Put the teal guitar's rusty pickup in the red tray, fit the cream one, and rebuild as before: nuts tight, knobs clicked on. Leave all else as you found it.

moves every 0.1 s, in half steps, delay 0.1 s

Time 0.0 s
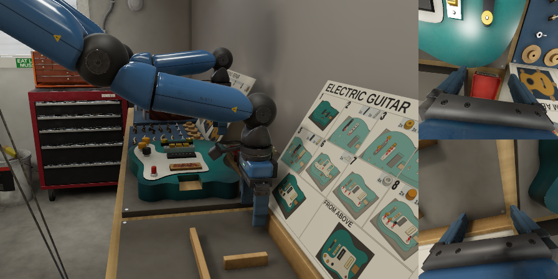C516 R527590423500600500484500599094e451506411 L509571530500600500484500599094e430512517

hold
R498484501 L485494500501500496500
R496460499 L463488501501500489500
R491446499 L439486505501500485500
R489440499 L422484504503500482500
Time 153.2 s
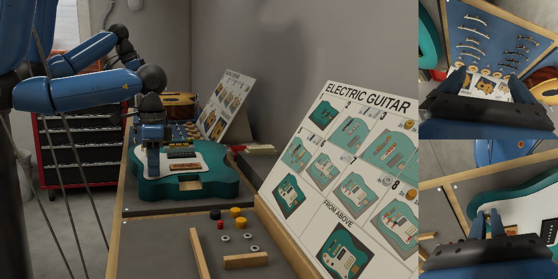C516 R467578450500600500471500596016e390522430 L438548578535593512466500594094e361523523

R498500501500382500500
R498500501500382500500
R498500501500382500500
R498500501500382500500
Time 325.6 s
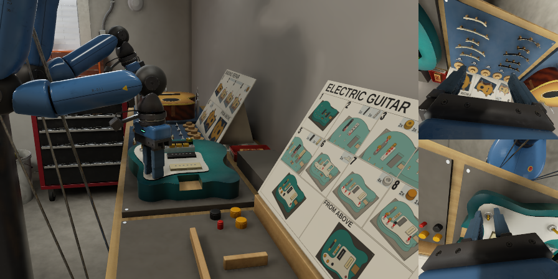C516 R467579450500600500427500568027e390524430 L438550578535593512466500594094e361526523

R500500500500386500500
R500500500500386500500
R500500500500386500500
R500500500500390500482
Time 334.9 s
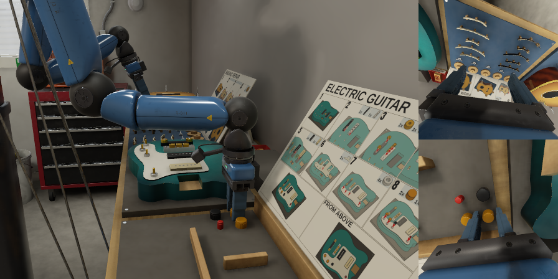C516 R517593426500600500480500598028e438526434 L438550578535593512466500594094e361526523

hold
hold
hold
R500474500
R500448500
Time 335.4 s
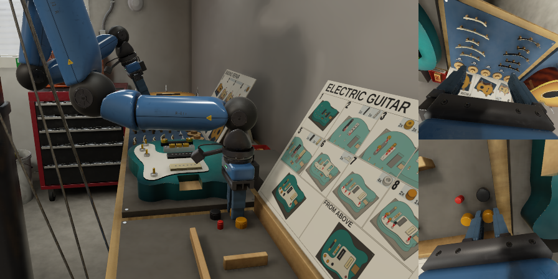C516 R517592426500600500480500598024e438526434 L438550578535593512466500594094e361526523

R499422503
R493408511
R479410528
R465424547
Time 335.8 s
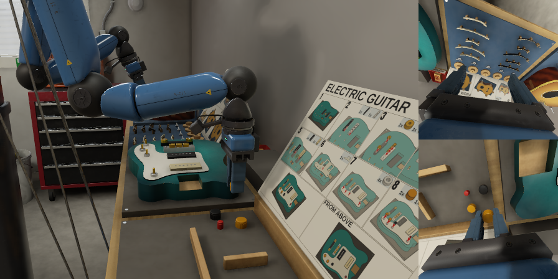C516 R516575428500600500480500598024e437526435 L438550578535593512466500594094e361526523

R449450565
R440474576
R436490582
R436498583
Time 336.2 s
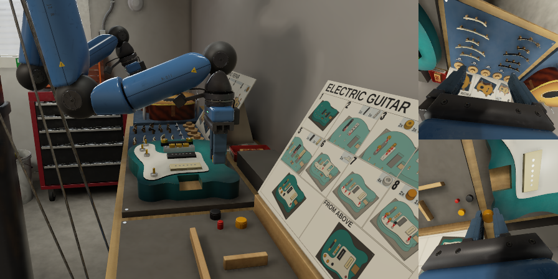C516 R505565443500600500480500598024e429528437 L438550578535593512466500594094e361526523

R435502584
R435502584
R436502583
R436500583
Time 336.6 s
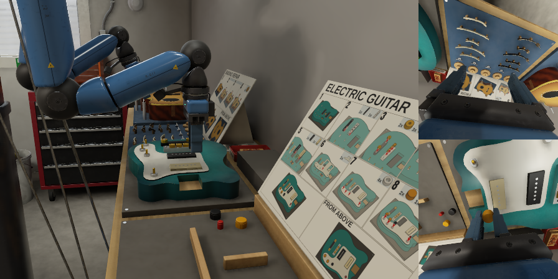C516 R491565461500600499480501598024e419529437 L438550578535593512466500594094e361526523

R435500584
R435502584
R436502583
R436502583
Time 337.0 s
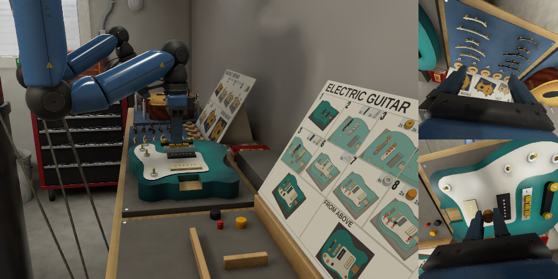C516 R477565479500600499480501598024e414529435 L438550578535593512466500594094e361526523

R435500584
R435500584
R437502585
R438500583
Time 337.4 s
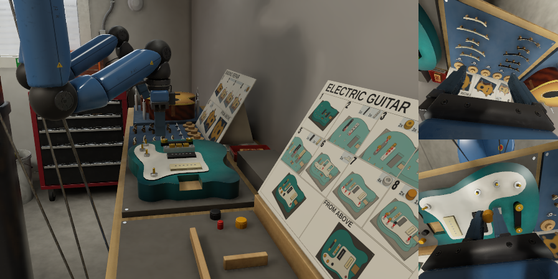C516 R463565497500600500480501598024e416529436 L438550578535593512466500594094e361526523

R444500573
R454500559
R470502539
R485500519
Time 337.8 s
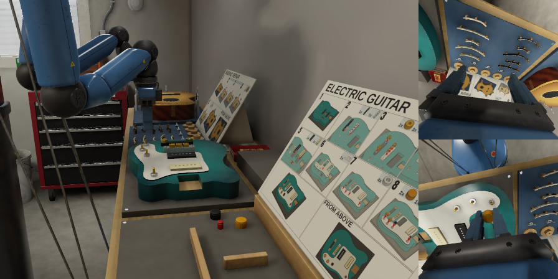C516 R452565512500600500480500598024e419528442 L438550578535593512466500594094e361526523

R494500506
R499500503
hold
hold
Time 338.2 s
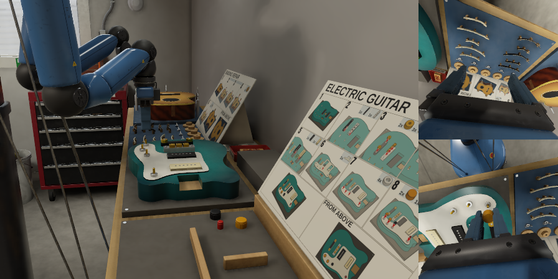C516 R451565514500600500480500598024e419528443 L438550578535593512466500594094e361526523

hold
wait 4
R497524499
R495546497
R497540497
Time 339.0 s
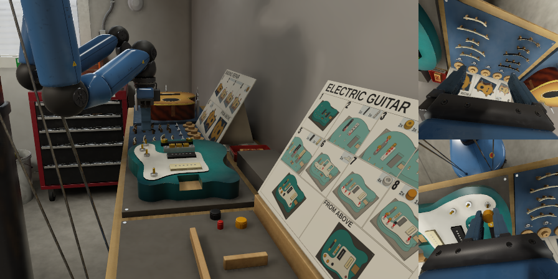C516 R451567514500600500480500598024e419528443 L438550578535593512466500594094e361526523

R499522498
R500514500
R500512500
R500508500
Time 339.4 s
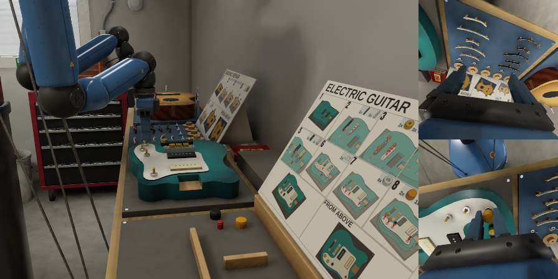C516 R450574513500600500480500598024e418528441 L438550578535593512466500594094e361526523

hold
hold
hold
R500506500
R500514500
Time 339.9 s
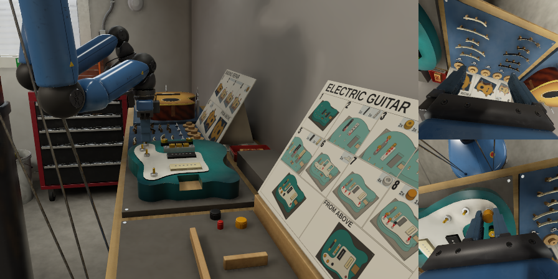C516 R450575513500600500480500598024e418528441 L438550578535593512466500594094e361526523

R500516500
R500516500
hold
hold
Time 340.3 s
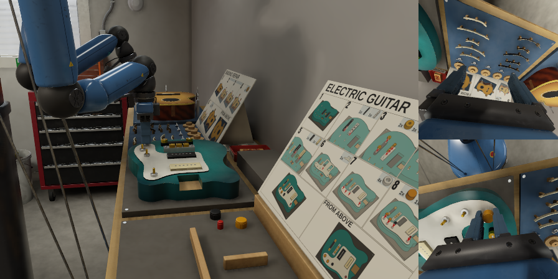C516 R450577513500600500480500598024e418528441 L438550578535593512466500594094e361525523

R500508500
R500504500
R500502500
hold
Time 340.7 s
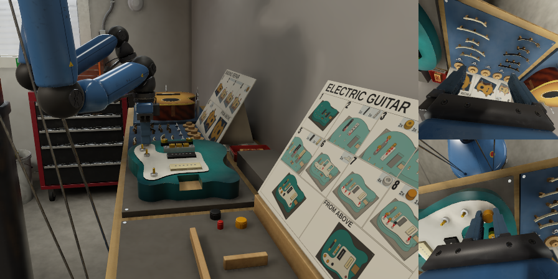C516 R450577513500600500480500598024e418529441 L438550578535593512466500594094e361526523

hold
R500502500498500501511
hold
hold
hold
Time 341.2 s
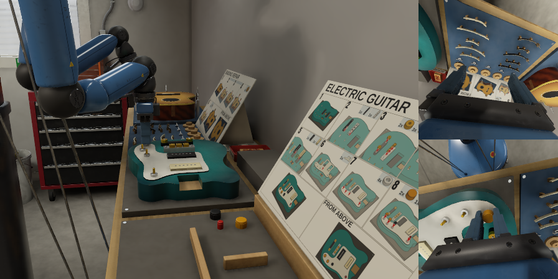C516 R450577513500600500480500598031e418528441 L438550578535593512466500594094e361526523

R500488500
R500466500
R507456489
R522466470
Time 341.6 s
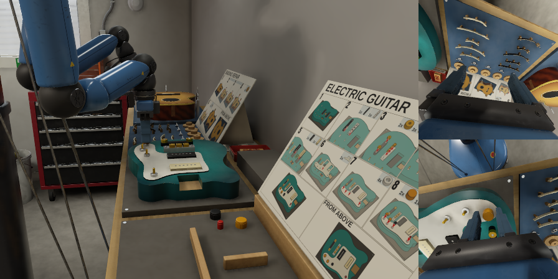C516 R450574513500600500480500598035e418528442 L438550578535593512466500594094e361526523

R537482446500500500503
R551490425
R560496413
R562500411
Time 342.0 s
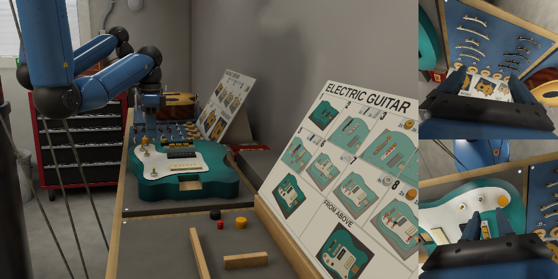C516 R458569502499600500480500598035e416529437 L438550578535593512466500594094e361526523

R560500413
R560500413
R562500413
R562500413
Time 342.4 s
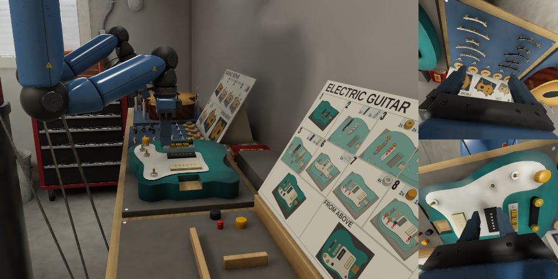C516 R471568483499600500480499598038e412528433 L438550578535593512466500594094e361526523

R562500413
R564502410
R564502410
R562500413
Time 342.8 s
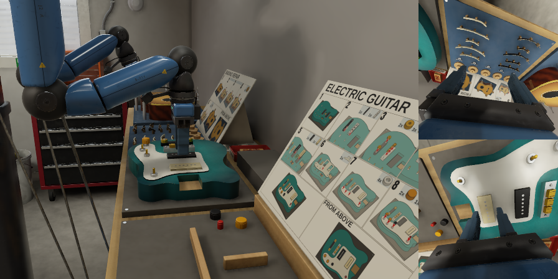C516 R485568464499600500480499598038e413529436 L438550578535593512466500594094e361526523

R562500413
R562500413
R564500412
R564500412
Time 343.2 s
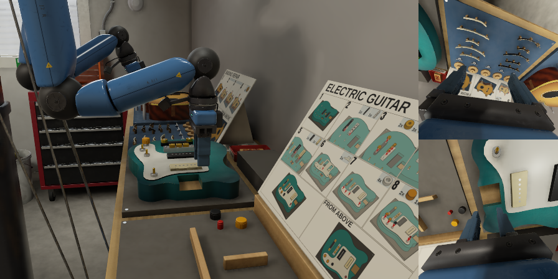C516 R499569444499600500480500598038e422528437 L438550578535593512466500594094e361526523

R562506413
R562514413
R557530423
R545552437
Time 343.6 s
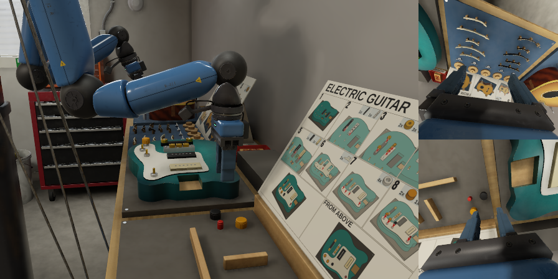C516 R512570425499600500480500598038e435527434 L438550578535593512466500594094e361526523

R530560457
R516552478499500498500
R506536494
R502518499
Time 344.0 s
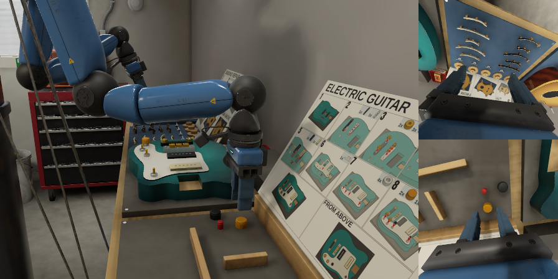C516 R519582415499600500480500598038e441525431 L438550578535593512466500594094e361526523

R500506500
hold
hold
hold
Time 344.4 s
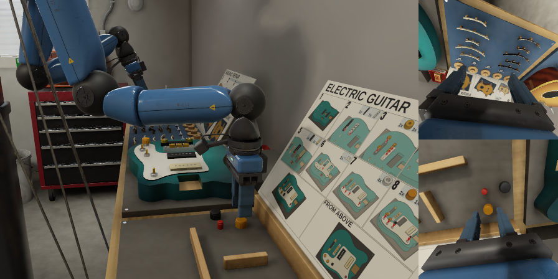C516 R519584415500600500480500598038e441525431 L438550578535593512466500594094e361526523

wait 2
R500518500
R500536500
R502538499
R502532499
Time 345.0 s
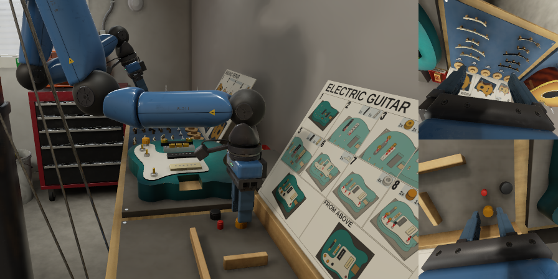C516 R519588415500600500480500598038e441525431 L438550578535593512466500594094e361526523

R500518500
hold
R500500500
R500500500500500500477
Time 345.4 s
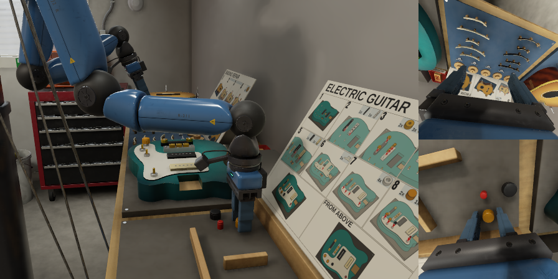C516 R520593415500600500480500598038e442525431 L438550578535593512466500594094e361526523

hold
hold
hold
hold
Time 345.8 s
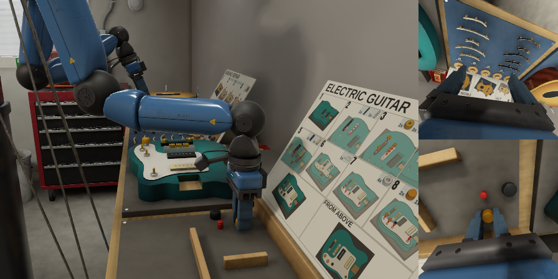C516 R520593415500600500480500598024e442525431 L438550578535593512466500594094e361526523

hold
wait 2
R500476500
R500448500
R497422503
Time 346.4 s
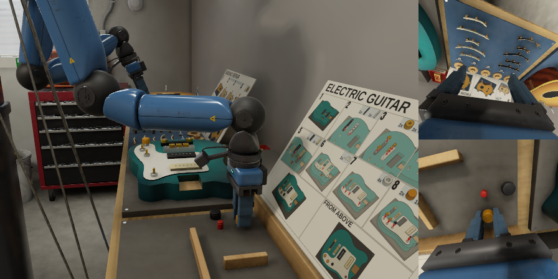C516 R520589415500600500480500598024e442525431 L438550578535593512466500594094e361526523

R490408509
R478410528
R465422547
R449450563
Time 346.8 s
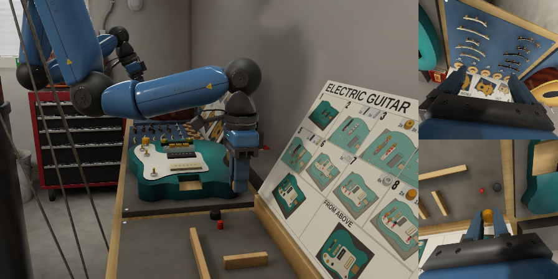C516 R516570419500600500480500598024e439525432 L438550578535593512466500594094e361526523

R438474575
R434490582
R434498582
R433502580
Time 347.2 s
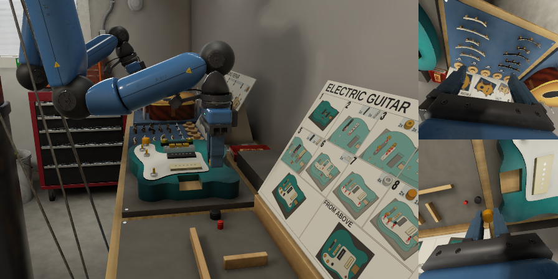C516 R503565436500600499480501598024e428528436 L438550578535593512466500594094e361526523

R432502583
R432502583
R434500582
R434500582
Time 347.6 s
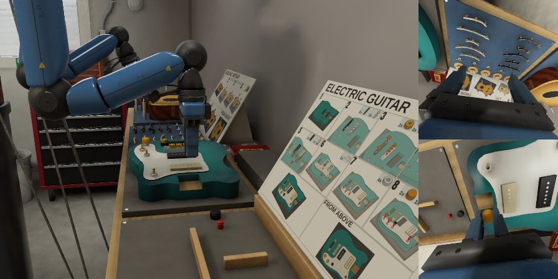C516 R489565453500600499480501598024e415529436 L438550578535593512466500594094e361526523

R432502583
R431502581
R434500582
R434502582
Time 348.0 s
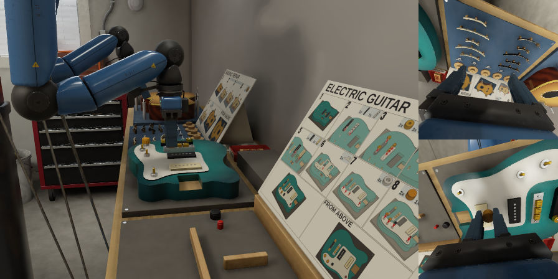C516 R474565471500600499480501598024e408528432 L438550578535593512466500594094e361526523

R434502582
R434500582
R434500582
R441500571
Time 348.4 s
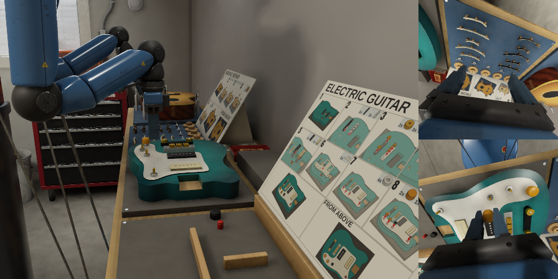C516 R460565489501600499480501598024e410528430 L438550578535593512466500594094e361526523

R453500557
R470500537
R485500519
R494502506
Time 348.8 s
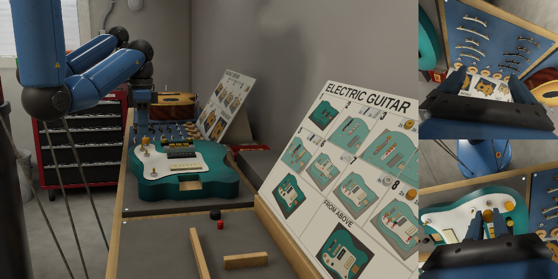C516 R451565500500600500480500598024e414528432 L438550578535593512466500594094e361526523

hold
R498500501
hold
hold
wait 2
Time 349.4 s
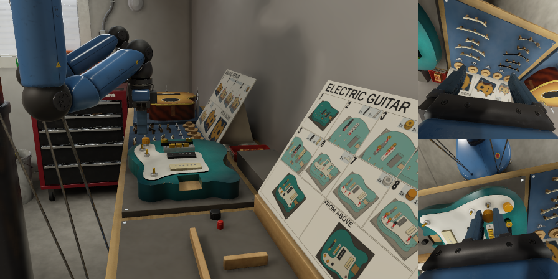C516 R450565500500600500480500598024e414528433 L438550578535593512466500594094e361526523

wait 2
R498524501
R497546499
R497540499
R500522500
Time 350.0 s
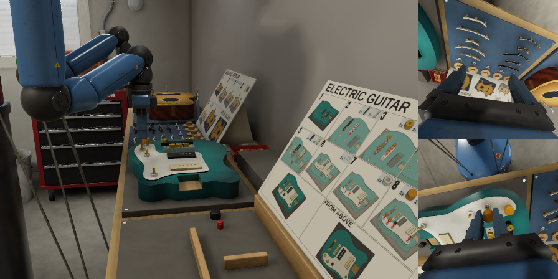C516 R450570500500600500480500598024e413528431 L438550578535593512466500594094e361526523

R500514500
R500512500
R500508500
hold
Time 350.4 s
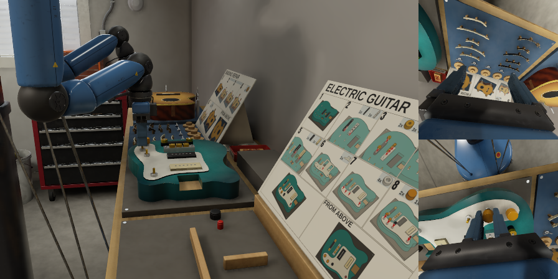C516 R450574500500600500480500598024e413528431 L438550578535593512466500594094e361526523

hold
R500506500
R500514500
R500516500
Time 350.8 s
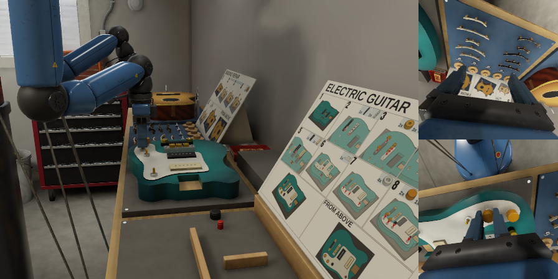C516 R450576500500600500480500598024e413528430 L438550578535593512466500594094e361526523

R500514500
R500514500
hold
R500508500
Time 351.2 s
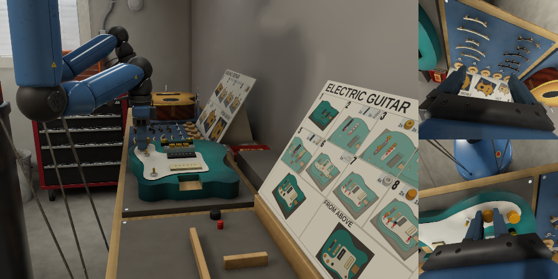C516 R450577500500600500480500598024e413528430 L438550578535593512466500594094e361525523

R500504500
R500502500
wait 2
R500502500500500500511
hold
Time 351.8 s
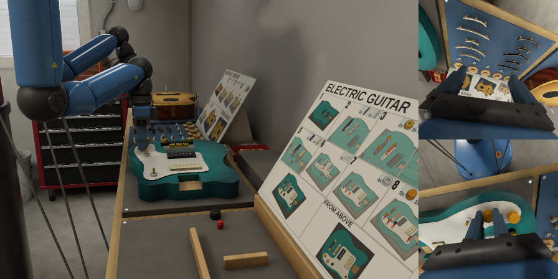C516 R450577500500600500480500598024e412528430 L438550578535593512466500594094e361526523

hold
hold
hold
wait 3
R500500500
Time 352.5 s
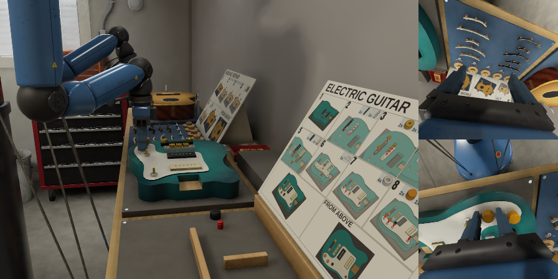C516 R450577500500600500480500598035e412528430 L438550578535593512466500594094e361526523

R500500500
R500488500
R500466500
R509458489500500500503
R522466470
